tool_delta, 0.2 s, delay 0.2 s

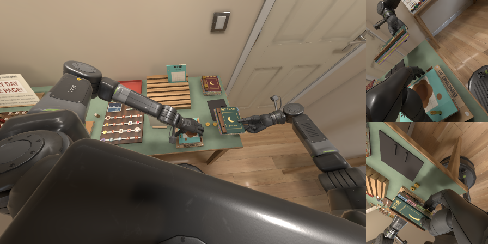R 280 540 287, -99 -13 -8, -12 99 -1, 12, tips 15 37 123, 24 64 125, 7 64 124, -10 43 56, -22 42 51. L 32 633 256, -3 100 0, -100 -3 -8, 96, tips 15 23 117, 21 -117 118, 4 -118 119, -13 -118 115, -28 -115 94. Base. Head 17 62. Camera 669, 0 88 47, 100 0 0

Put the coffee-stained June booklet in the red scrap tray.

R500500500500500500488t502526488i497484494m499488495r499500500l500500500 L497501502500500499500t500493504i500508505m500506503r500508505l500508506 B500500500
